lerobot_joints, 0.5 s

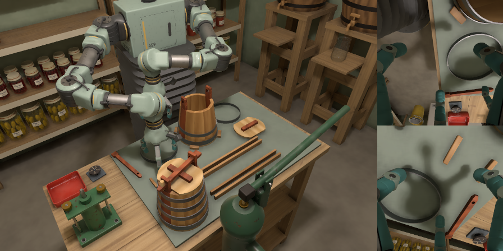R joints 78 41 -87 95 -132 101 -73, 525 -228 76, 2 1 -100, 9 -100 -1, 110, tips 0 -63 146, 54 31 147, -54 31 146. L joints 78 -10 -83 97 -142 123 94, 340 -151 137, -4 -1 -100, 85 53 -4, 110, tips 0 63 147, 54 -31 147, -55 -32 147. Torso joints 378. Base. Camera 1245 -475 856, -67 35 -65, 49 87 -4
{"right_j1.pos": 77.7, "right_j2.pos": 41.4, "right_j3.pos": -87.1, "right_j4.pos": 95.3, "right_j5.pos": -132.0, "right_j6.pos": 101.5, "right_j7.pos": -72.5, "right_grip.pos": 77, "right_thumb_x.pos": 0.0, "right_thumb_y.pos": -63.0, "right_thumb_z.pos": 146.3, "right_index_x.pos": 54.1, "right_index_y.pos": 31.4, "right_index_z.pos": 147.0, "right_middle_x.pos": -54.5, "right_middle_y.pos": 31.2, "right_middle_z.pos": 146.3, "left_j1.pos": 77.9, "left_j2.pos": -9.8, "left_j3.pos": -82.9, "left_j4.pos": 97.0, "left_j5.pos": -141.7, "left_j6.pos": 123.2, "left_j7.pos": 94.4, "left_grip.pos": 77, "left_thumb_x.pos": 0.0, "left_thumb_y.pos": 62.7, "left_thumb_z.pos": 146.6, "left_index_x.pos": 54.2, "left_index_y.pos": -31.2, "left_index_z.pos": 146.9, "left_middle_x.pos": -54.6, "left_middle_y.pos": -31.5, "left_middle_z.pos": 146.5, "t1.pos": 377.9, "forward.pos": 0.0, "left.pos": 0.0, "turn_left.pos": 0.0}

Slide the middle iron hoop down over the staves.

{"right_j1.pos": 76.0, "right_j2.pos": 40.3, "right_j3.pos": -88.6, "right_j4.pos": 91.1, "right_j5.pos": -132.7, "right_j6.pos": 98.2, "right_j7.pos": -77.5, "right_grip.pos": 77, "right_thumb_x.pos": 0.0, "right_thumb_y.pos": -63.1, "right_thumb_z.pos": 146.2, "right_index_x.pos": 54.4, "right_index_y.pos": 31.7, "right_index_z.pos": 146.9, "right_middle_x.pos": -54.5, "right_middle_y.pos": 31.4, "right_middle_z.pos": 146.2, "left_j1.pos": 70.8, "left_j2.pos": -11.7, "left_j3.pos": -91.7, "left_j4.pos": 91.4, "left_j5.pos": -144.6, "left_j6.pos": 114.0, "left_j7.pos": 104.6, "left_grip.pos": 77, "left_thumb_x.pos": 0.0, "left_thumb_y.pos": 62.0, "left_thumb_z.pos": 146.6, "left_index_x.pos": 54.6, "left_index_y.pos": -31.3, "left_index_z.pos": 146.9, "left_middle_x.pos": -54.6, "left_middle_y.pos": -31.6, "left_middle_z.pos": 146.5, "t1.pos": 378.3, "forward.pos": -0.1, "left.pos": 0.2, "turn_left.pos": 0.0}
